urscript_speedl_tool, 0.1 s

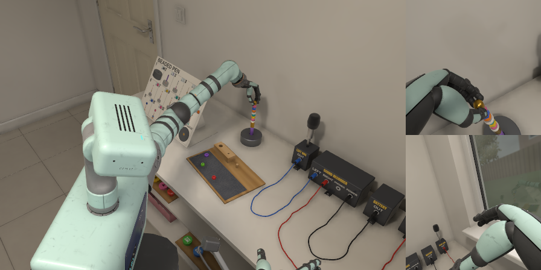R 151 543 331, 45 44 78, 90 -21 -39, 81, tips 13 -10 103, 18 89 104, 3 90 105. L 223 769 1217, 24 94 -24, -70 -1 -71, 10, tips 13 -26 104, 21 -49 105, 5 -49 105. Base. Camera 981, 0 62 79, 100 0 0

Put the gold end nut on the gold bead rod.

speedl(in_tool([0.000, 0.000, 0.000, 0.00, 0.00, 0.00]), a=5) # right
rq_move(0) # right
set_thumb([0.000, 0.000, 0.000]) # right
set_index([0.000, 0.000, 0.000]) # right
set_middle([0.000, 0.000, 0.000]) # right
speedl(in_tool([0.004, -0.002, -0.003, 0.29, 0.01, -0.84]), a=5) # left
rq_move(214) # left
set_thumb([0.000, 0.012, 0.001]) # left
set_index([0.000, 0.000, 0.000]) # left
set_middle([-0.003, -0.012, 0.000]) # left
set_base([0.000, 0.000, 0.00])
